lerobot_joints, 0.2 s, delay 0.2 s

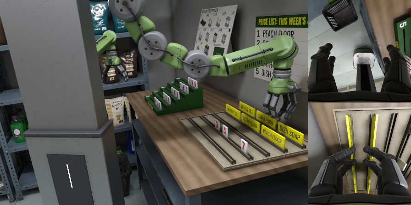R joints 84 27 24 52 133 129 -64, 139 -729 112, -1 1 -100, -41 91 1, 17, tips 19 -16 147, 18 17 146, -18 16 146, -18 -16 147. L joints -10 38 19 50 51 -136 151, 639 101 167, 0 0 -100, 0 -100 0, 126, tips 18 74 147, 18 -74 147, -18 -74 147, -18 74 147. Torso joints 796. Base. Camera -842 -469 503, 93 21 -31, 19 -98 -9
{"right_j1.pos": 83.8, "right_j2.pos": 26.7, "right_j3.pos": 23.8, "right_j4.pos": 52.1, "right_j5.pos": 133.4, "right_j6.pos": 129.2, "right_j7.pos": -64.3, "right_grip.pos": 13, "right_thumb_x.pos": 18.5, "right_thumb_y.pos": -16.1, "right_thumb_z.pos": 146.8, "right_index_x.pos": 18.4, "right_index_y.pos": 16.7, "right_index_z.pos": 146.4, "right_middle_x.pos": -18.4, "right_middle_y.pos": 16.1, "right_middle_z.pos": 146.3, "right_ring_x.pos": -18.4, "right_ring_y.pos": -16.2, "right_ring_z.pos": 147.0, "left_j1.pos": -9.6, "left_j2.pos": 37.6, "left_j3.pos": 18.8, "left_j4.pos": 50.5, "left_j5.pos": 51.0, "left_j6.pos": -135.9, "left_j7.pos": 150.6, "left_grip.pos": 100, "left_thumb_x.pos": 18.4, "left_thumb_y.pos": 74.0, "left_thumb_z.pos": 146.6, "left_index_x.pos": 18.4, "left_index_y.pos": -74.1, "left_index_z.pos": 146.5, "left_middle_x.pos": -18.4, "left_middle_y.pos": -74.1, "left_middle_z.pos": 146.5, "left_ring_x.pos": -18.4, "left_ring_y.pos": 74.1, "left_ring_z.pos": 146.5, "t1.pos": 796.5, "forward.pos": 0.0, "left.pos": 0.0, "turn_left.pos": 0.0}

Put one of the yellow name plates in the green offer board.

{"right_j1.pos": 88.2, "right_j2.pos": 41.0, "right_j3.pos": 12.4, "right_j4.pos": 41.0, "right_j5.pos": 141.6, "right_j6.pos": 115.4, "right_j7.pos": -60.0, "right_grip.pos": 14, "right_thumb_x.pos": 18.5, "right_thumb_y.pos": -16.2, "right_thumb_z.pos": 146.8, "right_index_x.pos": 18.4, "right_index_y.pos": 17.5, "right_index_z.pos": 146.2, "right_middle_x.pos": -18.4, "right_middle_y.pos": 15.9, "right_middle_z.pos": 146.1, "right_ring_x.pos": -18.4, "right_ring_y.pos": -16.1, "right_ring_z.pos": 147.0, "left_j1.pos": -9.5, "left_j2.pos": 37.7, "left_j3.pos": 18.6, "left_j4.pos": 50.4, "left_j5.pos": 50.9, "left_j6.pos": -135.8, "left_j7.pos": 150.4, "left_grip.pos": 100, "left_thumb_x.pos": 18.4, "left_thumb_y.pos": 74.0, "left_thumb_z.pos": 146.6, "left_index_x.pos": 18.4, "left_index_y.pos": -74.1, "left_index_z.pos": 146.5, "left_middle_x.pos": -18.4, "left_middle_y.pos": -74.1, "left_middle_z.pos": 146.5, "left_ring_x.pos": -18.4, "left_ring_y.pos": 74.1, "left_ring_z.pos": 146.5, "t1.pos": 796.5, "forward.pos": 0.0, "left.pos": -0.3, "turn_left.pos": 0.0}
